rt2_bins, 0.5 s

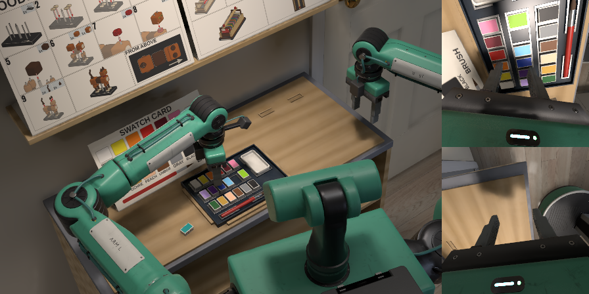R 587 -360 120, -1 0 -100, -97 -26 1, 60. L 585 60 56, 0 0 -100, -99 11 0, 44. Base. Camera -605 333 1331, 70 -17 -70, -32 -95 -8

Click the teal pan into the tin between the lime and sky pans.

0 128 128 128 128 128 128 116 91 166 126 127 128 56 153 128 128 128
